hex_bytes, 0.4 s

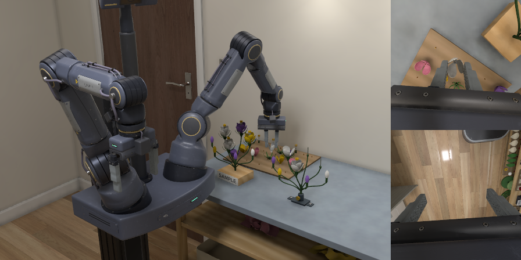R -170 557 1128, 0 100 0, 67 0 74, 110. L 285 832 1952, 0 100 0, -98 0 20, 28. Base. Camera 973, -1 36 93, 100 4 0

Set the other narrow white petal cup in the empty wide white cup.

800800800800800800000ACF5DF555800800800C2D800800800
